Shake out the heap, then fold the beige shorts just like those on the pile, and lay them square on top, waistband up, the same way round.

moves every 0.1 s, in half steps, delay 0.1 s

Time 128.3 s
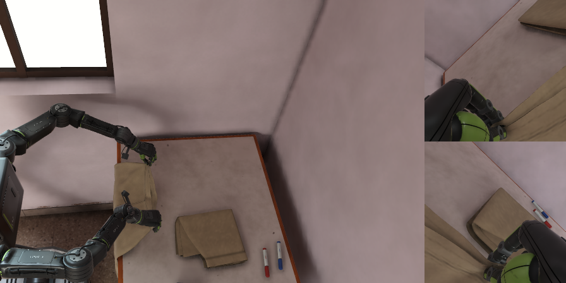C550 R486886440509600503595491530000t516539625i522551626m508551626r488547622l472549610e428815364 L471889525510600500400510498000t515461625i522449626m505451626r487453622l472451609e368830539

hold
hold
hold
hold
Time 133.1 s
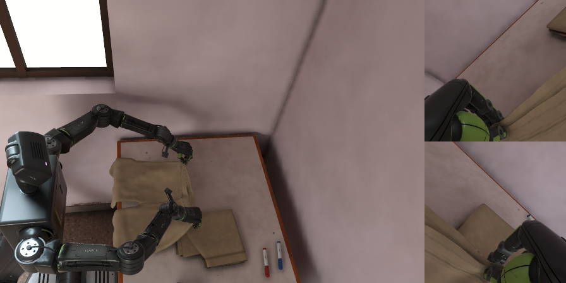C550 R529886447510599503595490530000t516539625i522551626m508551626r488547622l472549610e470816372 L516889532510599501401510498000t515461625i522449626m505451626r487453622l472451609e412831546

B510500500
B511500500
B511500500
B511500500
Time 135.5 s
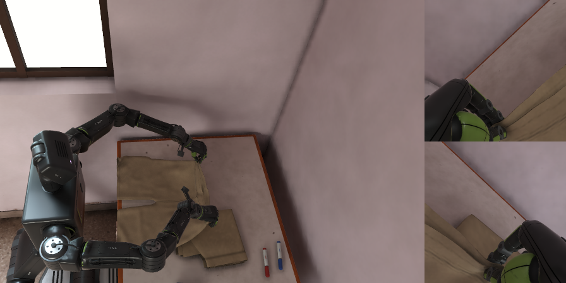C550 R547886450510599503595490530000t516539625i522551626m508551626r488547622l472549610e487816375 L533889535510599501401510498000t515461625i522449626m505451626r487453622l472451609e430831549

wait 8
R497496497
hold
hold
hold
hold
R510504498 L508508500
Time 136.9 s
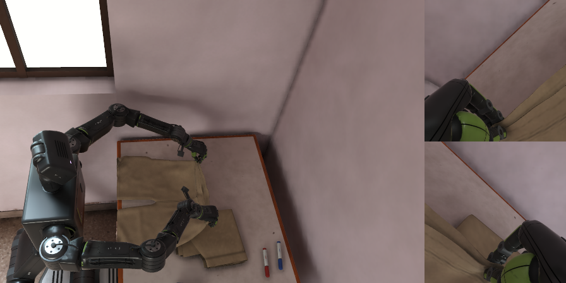C550 R547886450510599503595490530000t516539625i522551626m508551626r488547622l472549610e487816375 L533889535510599501401510498000t515461625i522449626m505451626r487453622l472451609e430831549

R521510501 L518518501
R524514501 L521524504
R521514501 L521522504
R518514501 L518520504
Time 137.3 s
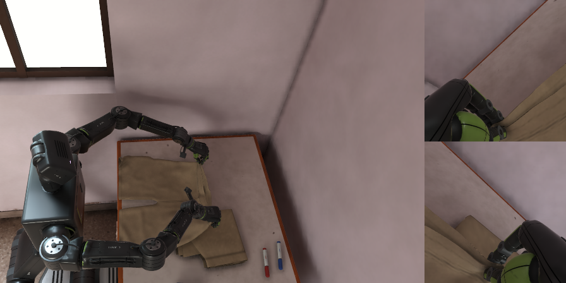C550 R551888450510600503595490530000t516539625i522551626m508551626r488547622l472549610e487818377 L537893536510600500401510498000t515461625i522449626m505451626r487453622l472451609e433833546

R517512500 L514520503
R514514500 L513520501501498499500
R514514500 L514520503
R514514500 L513520501
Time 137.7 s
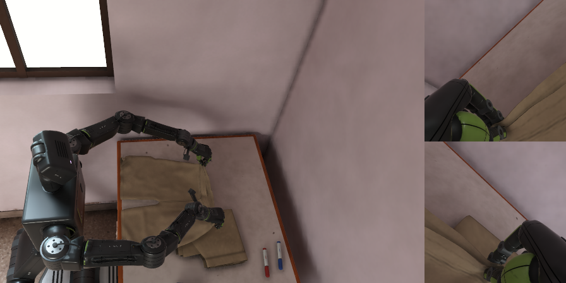C550 R555892451510600503595490530000t516539625i522551626m508551626r488547622l472549610e487822381 L541898537510599501401510498000t515461625i522449626m505451626r487453622l472451609e437836542

R513514498 L511520500
R511514500 L510520501
R508516500 L510520501
R508516500 L510520501
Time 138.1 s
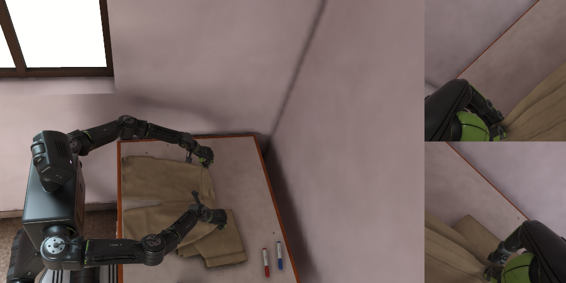C550 R559895451510599503595490530000t516539625i522551626m508551626r488547622l472549610e486826384 L544903538510599501401510498000t515461625i522449626m505451626r487453622l472451609e441839538

R510514498 L508520500
R507516498 L507520498
R504514498 L504518498
R500508497 L501508499
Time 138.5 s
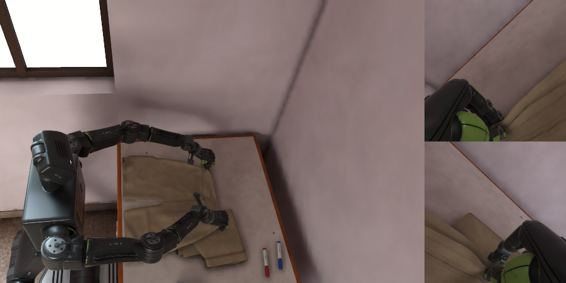C550 R561899452510599503595490530000t516539625i522551626m508551626r488547622l472549610e485829388 L547909539510599501401510498000t515461625i522449626m505451626r487453622l472451609e445842533

L497500497
hold
hold
hold
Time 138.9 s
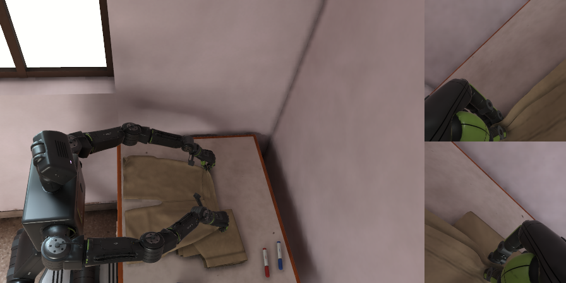C550 R562901452510599503595490530000t516539625i522551626m508551626r488547622l472549610e485831389 L547910539510599501401510498000t515461625i522449626m505451626r487453622l472451609e445843531

hold
hold
R497498497 L494494497
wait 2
L497496494
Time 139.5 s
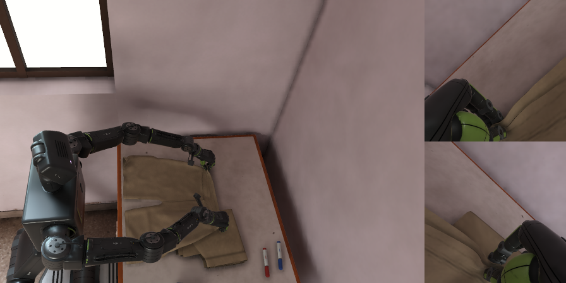C550 R562901452510599503595490530000t516539625i522551626m508551626r488547622l472549610e484831389 L547910539510599501401510498000t515461625i522449626m505451626r487453622l472451609e445843532

hold
hold
hold
Rt504534482i497481491m496489494r499503500l499503500 L497494497499500499500t504465481i497520490m499508494r500497501l500498501
R499496499t501512494i499500498m496503498r499515502l497512502 L499492499t501488494i499501498m499492499r500488501l497487502
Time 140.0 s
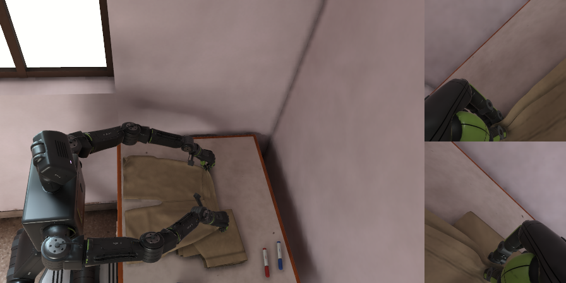C550 R562901452510599503595490530000t516539625i522551626m508551626r488547622l472549610e484831389 L547910539510599501401510498000t515461625i522449626m505451626r487453622l472451609e445843532

R500494497t499483501i500521501m498523501r498529501l498525501 Lt500515500i499479501m499477501r499474501l499475501
R500494497t500472501i499525500m500527501r499529500l500526500 L498492496t500527500i499475500m500472501r500474500l500473500
R500492497501500499500t500469500i499523499m500521499r501519499l502518499 L500492497t500532501i499477499m501480500r501483499l502482499
R499492499t500484499i499514498m500511498r502509498l501510499 L500492497t500517500i500486498m501488499r501490499l502490499
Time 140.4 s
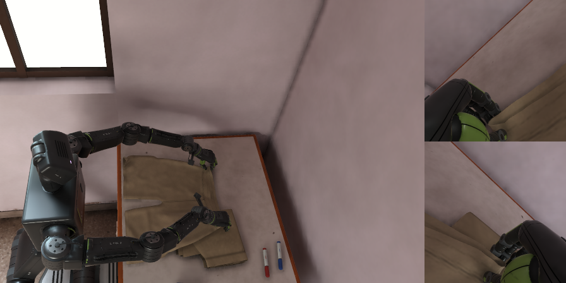C550 R562900452510599503595490530026t515528625i522567627m504570627r486572623l470571611e484831389 L547910539511599500401511497024t515471624i521432627m503431626r487431623l470428611e445843532

Rt500496499i500506499l502506499 L498492496i500494499r500494499l502495499
R500494497m500502500 L498492496t500499500i500498500l501497499
L497492497
R497494497 L499492499r500499500
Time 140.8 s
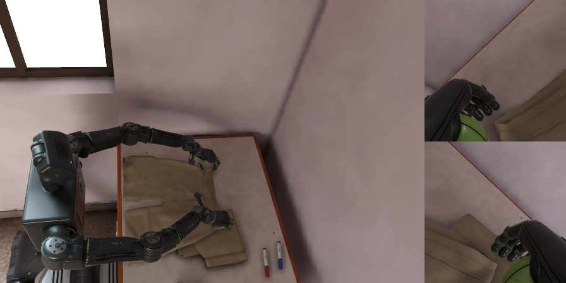C550 R563899452510599503595489530053t515513624i521581625m504580625r488581621l472582610e484830389 L548909539511599500401511498053t515488624i521419625m504419625r487420622l473418610e446843531

R497494497 L499492499
R500494497 L498492496
hold
R496496499
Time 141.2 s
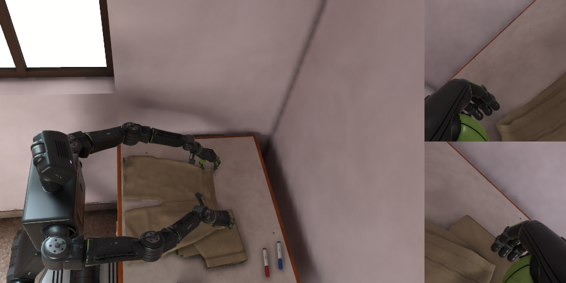C550 R563899452510599503595489530053t515513624i521581625m504580625r488581621l472582609e484830390 L548908539511599500401511498053t515487624i521419625m504419625r487419622l473417609e446842531

hold
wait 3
R496496496
R494496497
R494496497
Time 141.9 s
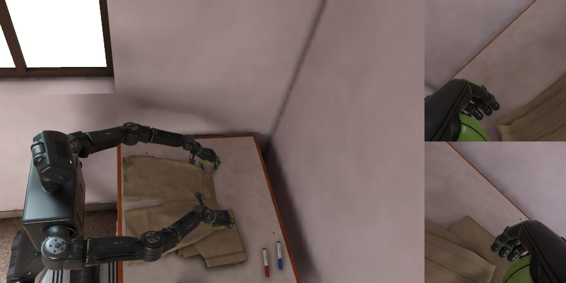C550 R563899452510599503595489530053t515513624i521581625m504580625r488581621l472582609e484830390 L548908539511599500401511498053t515487624i521419625m504419625r487419622l473417609e446842531

hold
hold
R496478496501500499500 L494478497
R493462496501500496500e507470487 L491462497500500497500
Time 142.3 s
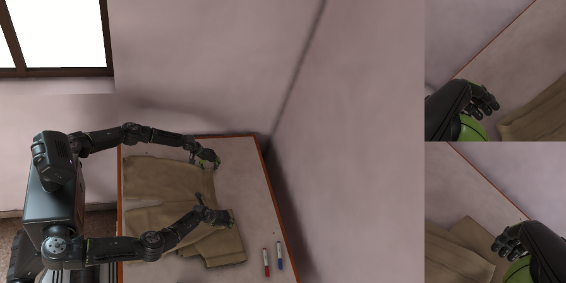C550 R563898452510599503595489530053t515513624i521581625m504580625r488581621l472582609e484830389 L548908539511599500401511498053t515487624i521419625m504419625r487419622l473417609e446842531

R490456496501500493500 L487454496500500494500
R489458495503500494500 L484456496500500494500e478476529
R489460495501500496500 L486456495500500494500
R490462493501498496500 L486456492500500494500
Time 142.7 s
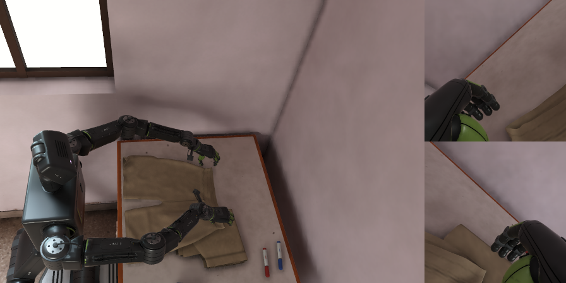C550 R562889452515599505594485529053t515513624i521581625m504580625r488581621l472582609e486823384 L546899539515599500401515497053t515487624i521419625m504419625r487419622l473417609e441838538

R489466495497492497500 L483456489501506499500
R489466492493488499500 L480456489500510503500
R484468490493486499500 L478456485500512503500
R484468488493486499500 L473454482502512504500
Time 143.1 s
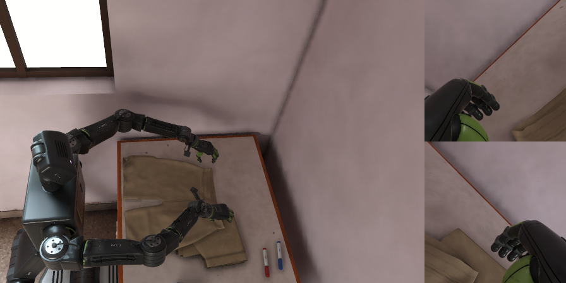C550 R560882451516599503592484536053t515513624i521581625m504580625r488581621l472582609e487818380 L543890538515599500401515502053t515487624i521419625m504419625r487419622l473417609e437834543

R481468485492486500500 L468454478500512506500
R481468482492486500500 L467454474500512506500
R480470481493486502500 L464454471502514504500
R477470478493486502500e500472480 L460456470502514504500
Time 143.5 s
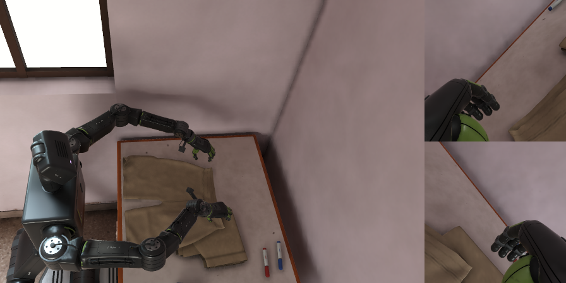C550 R556876448517599498587486546053t515513624i521581625m504580625r488581621l472582609e487812375 L536880533512599499401512511053t515487624i521419625m504419625r487419622l473417609e432829547

R475470476492486500500 L454454467500512506500
R475472474492486500500 L451454464500512506500
R473474471492486500500 L450454460500512506500e478474515
R471474469493486499500 L448454456500512506500
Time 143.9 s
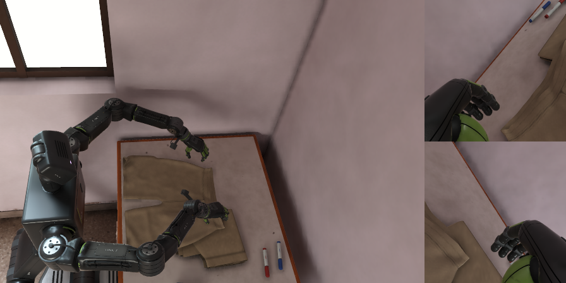C550 R551870443517598494582490556053t515513624i521581625m504580625r488581621l472582609e487806368 L526871526509600499403509521053t515487624i521419625m504419625r487419622l473417609e426825552

R470474468492486500500 L442454453500512506500
R468476467492488500500 L440454450500512506500
R467476465492488500500 L435454449500514506500
R467478463493486502500 L432452446500514506500
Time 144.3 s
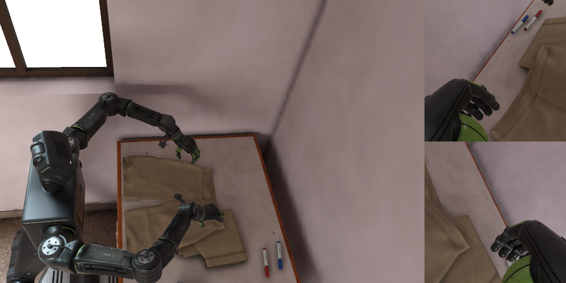C550 R544865436518598489576493565053t515513624i521581625m504580625r488581621l472582609e485801360 L514861516505600499405505530053t515487624i521419625m504419625r487419622l473417609e420820555

R464478460493486502500 L431452442500512506500
R462480458492486500500e484478462 L428452439500512506500
R461482457492486500500 L424452438500512506500
R464486460492486500500 L428456442502512504500
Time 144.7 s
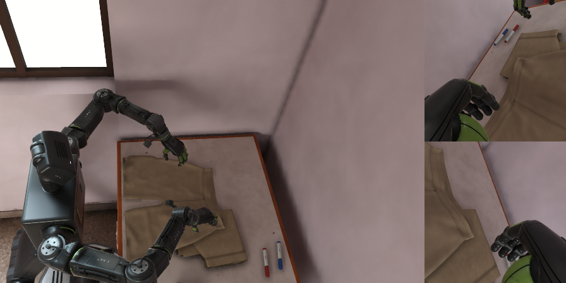C550 R537861427519597485568498573053t515513624i521581625m504580625r488581621l472582609e481796350 L498851503501600500408501539053t515487624i521419625m504419625r487419622l473417609e415817557

R477490475 L454472461
hold
R499500499
hold
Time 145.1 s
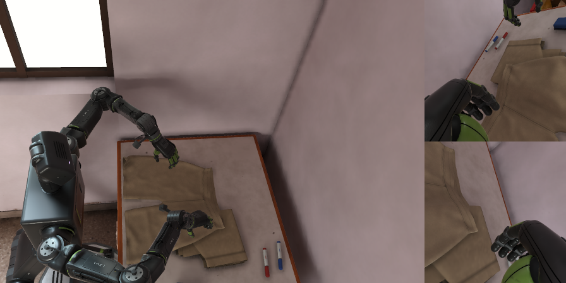C550 R533859423520597483565500576053t515513624i521581625m504580625r488581621l472582609e479794344 L490846497500600500410500543053t515487624i521419625m504419625r487419622l473417609e413815558

hold
hold
R504506507500490494500 L485504469500514500500e508498497
R515516517500478489500 L478514442500526500500e521500492
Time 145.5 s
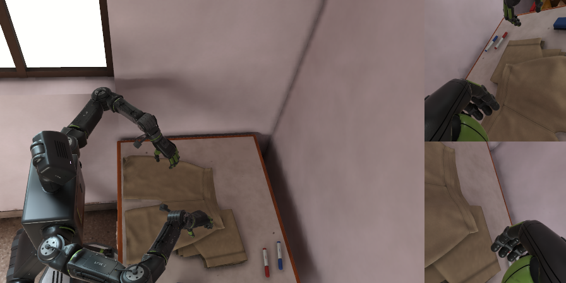C550 R533860423520596483564500577053t515513624i521581625m504580625r488581621l472582609e479794344 L490847497500600500410500544053t515487624i521419625m504419625r487419622l472417609e413815558

R519524521500476489500 L477518434500528500500e524502492
R520524519500476489500 L476520435499528501500
R519522521500476489500 L475518437500530500500
R516520521501476487500 L473518436499528499500
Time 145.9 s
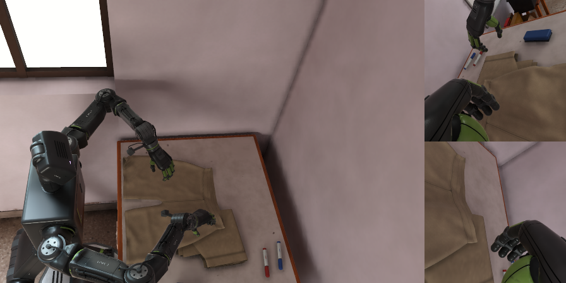C550 R538865428531594487549496587053t515513624i521581625m504580625r488581621l472582609e481798347 L485851483499600500422499563053t515487624i521419625m504419625r487419622l473417609e418815556

R516520521500476486500 L473516436499528499500
R517522519498476487500 L475516437500528500500
R517522519500476489500 L475518437500528500500
R517522519501474487500 L475520437500530500500
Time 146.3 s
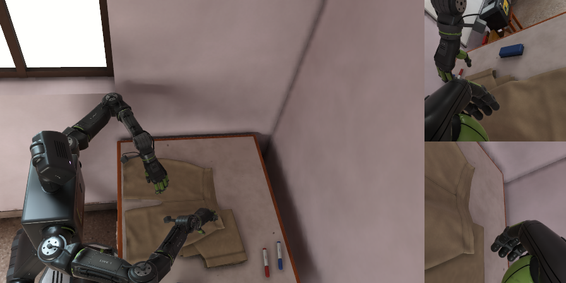C550 R543870433542591493531493595053t515513624i521581625m504580625r488581621l472582609e483803350 L480856469500600500437500578053t515487624i521419625m504419625r487419622l473417609e425818553

R519520521501474487500 L475518437499530501500
R519522521500476489500 L473518436497528500500
R517522519498476487500 L475518437499528499500
R517522519500476486500 L475518437500528500500e547510462
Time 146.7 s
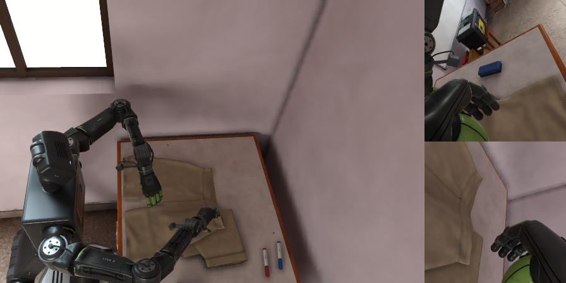C550 R548875439550586501512492599053t515513624i521581625m504580625r488581621l472582609e485807354 L475860455500600500456500590053t515487624i521419625m504419625r487419622l473417609e435821547

R520520519501476487500 L475518437500528500500e547506459
R520520519500476486500 L475518437499530499500
R517522519500476486500 L475518437499528499500
R516518518500476489500 L476516441500526500500
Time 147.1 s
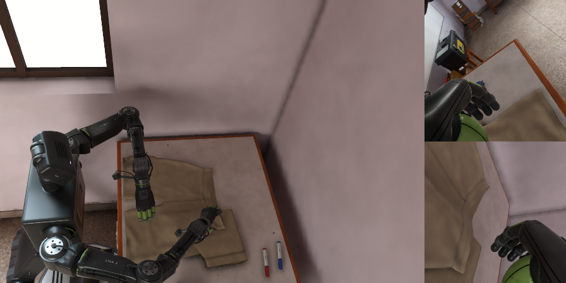C550 R553880444557581511493492599053t515513624i521581625m504580625r488581621l472582609e486818357 L469865441500600500478500597053t515487624i521419625m504419625r487419622l472417609e445823539

R509512508500486492500 L484508465500516500500
L493502487
R496494502500498497500
R496496502 L496498502
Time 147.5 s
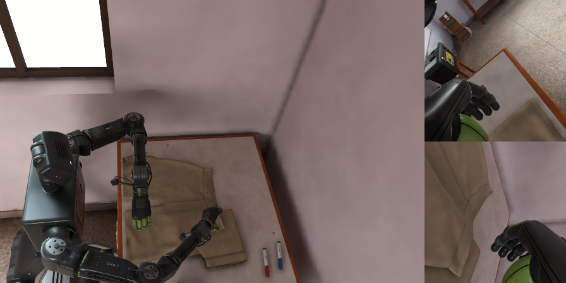C550 R555882446560579516484493598053t515513624i521581625m504580625r488581621l472582609e485827359 L467867434500600500487500599053t515487624i521419625m504419625r487419622l472417609e451825532

hold
hold
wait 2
R499496501 L499500501
R497496503 L500500503
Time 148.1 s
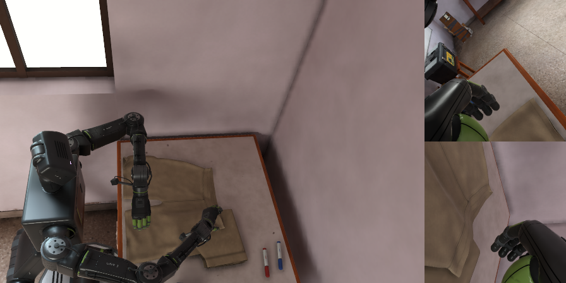C550 R555882446560579516483493598053t515513624i521581625m504580625r488581621l472582609e485827359 L467867435500600500487500599053t515487624i521419625m504419625r487419622l473417609e450825532

hold
R497498500
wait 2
R497498497
R497498494500502500500 L497498497500502500500 B500500502
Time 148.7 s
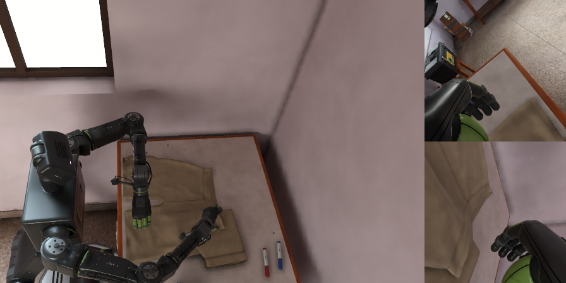C550 R555882446560579516483493598053t515513624i521581625m504580625r488581621l472582609e485827360 L467867435500600500487500599053t515487624i521419625m504419625r487419622l472417609e450826532

R498496490 L497498494 B500500503
R500496489500502500500 L498498493500502500500 B500500505
R500498483500502500500 L500498492500502500500 B500501507
R500498480500504500500 L500498489500504500500 B500501508
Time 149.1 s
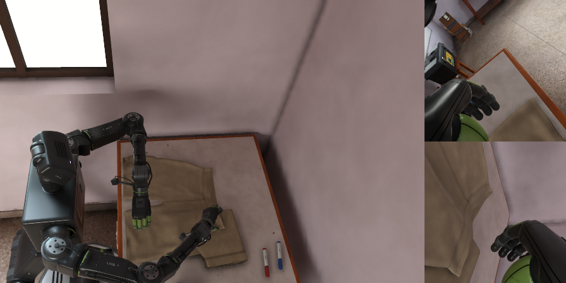C550 R555882446560579516484493598053t515513624i521581625m504580625r488581621l472582609e486827359 L467867435499600500487500599053t515487624i521419625m504419625r487419622l473417609e450826532

R501496476 L500498489499504499500 B500501509
R501496473500504500500e497492483 L500498486499504499500 B500501511
R499498469500506500500 L500498483500504500500 B499501513
R502498466499506499500 L500500483500506500500 B499501514
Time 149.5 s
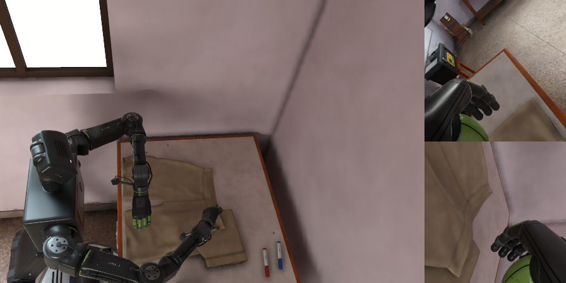C550 R555882446560579516483493598053t515513624i521581625m504580625r488581621l472582609e487826358 L468867435500600499487501599053t515487624i521419625m504419625r487419622l472417609e449826532

R502498460499506499500 L498498482500506500500 B500501516
R502496460500506500500 L500498480500506500500 B500501517
R503498459500506500500 L502498477500508500500 B500502518
R503498456500508500500 L501498476500508500500 B500502519
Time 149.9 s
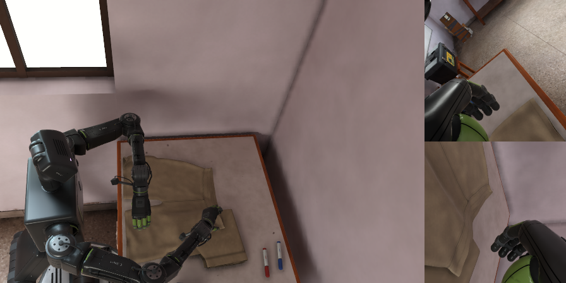C550 R555882446560578516483493598053t515513624i521581625m504580625r488581621l472582609e489824358 L467867435499600500487500599053t515487624i521419625m504419625r487419622l473417609e446826531

R503496453500508500500e494488472 L501498476500508500500 B499501520
R503496450500508500500 L501498476499508499500 B499501521
R502496446500510500500 L499498472499508499500 B500502521
R503498448500510500500 L501498473500508500500 B500502522
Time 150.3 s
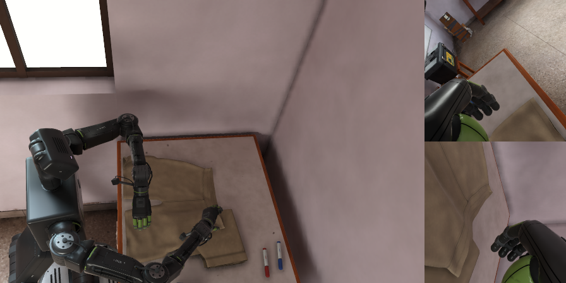C550 R555882446560578516483493598053t515513624i521581625m504580625r488581621l472582609e491822357 L467867435499600500487500599053t515487624i521419625m504419625r487419622l473417609e443827530

R505498449499508501500 L502498474500508500500 B499502523
R503500445499508501500 L504498473500510500500 B499502524
R502496443499510499500 L499498472500510500500 B500502524
R504496443499510499500e489484468 L499498472500510497500 B500502524
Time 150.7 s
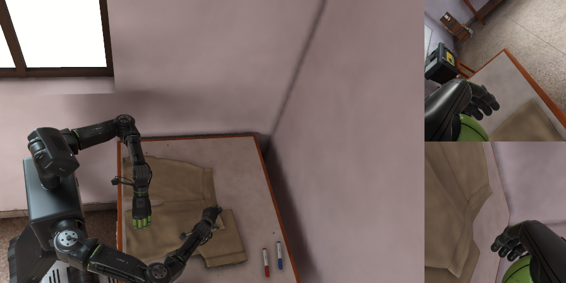C550 R555882446559579516483493598053t515513624i521581625m504580625r488581621l472582609e493820356 L467867435499600500487500599053t515487624i521419625m504419625r487419622l473417609e440827529

R506496445500510500500 L502498472499510499500 B499502524
R503498445500510500500 L502498472500508500500 B499502524
R502498443500508500500 L499498472500508500500 B500502524
R503496445500508500500 L501498473499510499500 B500502524
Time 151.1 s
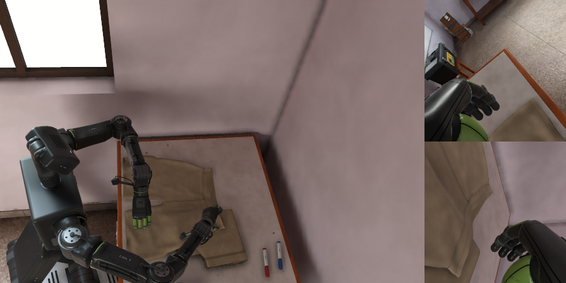C550 R555883446560579516484493598053t515513624i521581625m504580625r488581621l472582609e495818356 L467867435499600500487500599053t515487624i521419625m504419625r487419622l473417609e436827527

R505496446499510499500 L501498473499510499500 B499502523
R505496449499510499500 L501498473500508500500 B499501523
R503496448500508500500 L501498473500508500500 B500501522
R503498448500508500500e488494469 L501498473500508500500 B500502522
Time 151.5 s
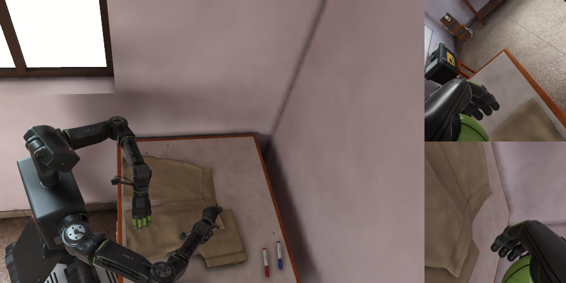C550 R555882447560578516483493598053t515513624i521581625m504580625r488581621l472582609e496817356 L467867435499600500487500599053t515487624i521419625m504419625r487419622l473417609e432828526

R505498452500508500500 L501498476500508500500e516494477 B499502521
R502496458500508500500 L498496479500508497500 B499502520
R500496456499508499500 L498496479500508497500 B500502519
R501496459499508499500 L501498479500506500500 B500501518
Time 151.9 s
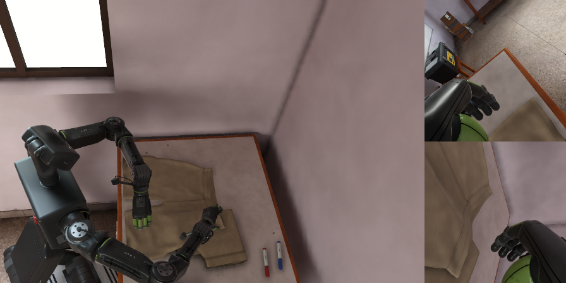C550 R555882447560579517483492598053t515513624i521581625m504580625r488581621l472582609e497816356 L467867435500600500487500599053t515487624i521419625m504419625r487419622l472417609e429827524

R502496463500506500500 L502498480500506500500 B500501516
R502498463499506501500 L501498482500506500500 B500501515
R501498467499506501500 L500498483500506500500 B500501514
R499496472500504500500 L497498486 B499501513
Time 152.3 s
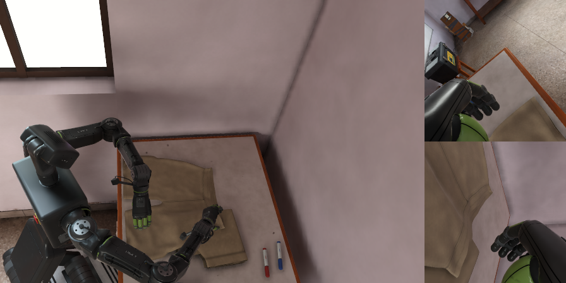C550 R555882447559579516483493598053t515513624i521581625m504580625r488581621l472582609e497816356 L468867435500600500487500599053t515487624i521419625m504419625r487419622l473417609e427827523

R499496475500504500500 L498498487499504499500 B499501511
R500496477500504500500 L497498489499504499500 B500501510
R498496482500504500500 L498498490500504500500 B500501508
R498500487 L500498494 B500500506
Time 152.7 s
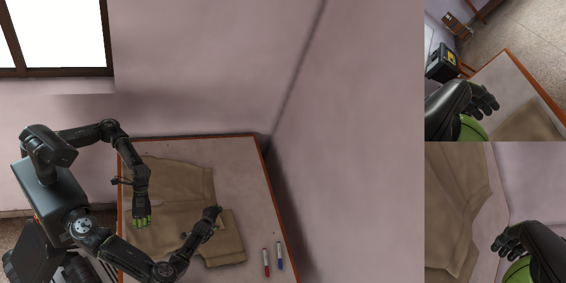C550 R555882447559579517482493598053t515513624i521581625m504580625r488581621l472582609e497816356 L467867435500600500486500599053t515487624i521419625m504419625r487419622l473417609e425828522

R498498490499502499500 L498498496500502500500 B500500505
L498498496 B500500504
R494496497 L497498497
hold
